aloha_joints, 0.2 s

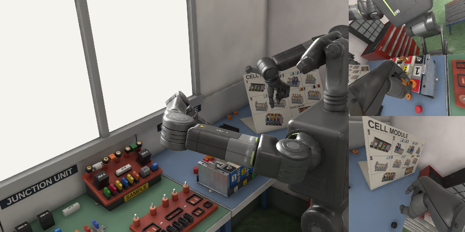R joints 139 46 -134 115 93 -101 141, 409 -330 1054, 0 0 -100, 5 -100 0, 21, tips 15 22 124, 15 72 126, 6 44 74, -10 41 66, -22 39 59. L joints 103 27 -104 77 139 -87 -96, 445 90 994, 0 0 -100, 78 63 0, 1, tips 15 -35 124, 16 -58 126, 7 -44 74, -10 -40 66, -22 -39 59. Torso joints 290. Base. Camera -412 1020 1724, 68 -61 -41, -69 -72 -8
[1.806, 0.469, -1.823, 1.342, 2.419, -1.510, -1.683, 0.01, 0.015, -0.035, 0.124, 0.016, -0.058, 0.126, 0.007, -0.044, 0.074, -0.010, -0.040, 0.066, -0.022, -0.039, 0.059, 2.429, 0.795, -2.336, 2.005, 1.626, -1.765, 2.469, 0.22, 0.015, 0.022, 0.124, 0.015, 0.072, 0.126, 0.006, 0.044, 0.074, -0.010, 0.041, 0.066, -0.022, 0.039, 0.059, 0.290, 0.000, 0.000, 0.000]

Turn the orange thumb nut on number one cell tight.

[1.874, 0.632, -1.879, 1.570, 2.386, -1.148, -1.238, 0.01, 0.015, -0.035, 0.124, 0.016, -0.059, 0.126, 0.007, -0.043, 0.074, -0.010, -0.040, 0.066, -0.021, -0.039, 0.059, 2.439, 0.792, -2.344, 2.005, 1.631, -1.762, 2.467, 0.21, 0.015, 0.022, 0.124, 0.015, 0.072, 0.126, 0.006, 0.044, 0.074, -0.010, 0.041, 0.066, -0.022, 0.039, 0.059, 0.288, 0.000, 0.000, 0.000]
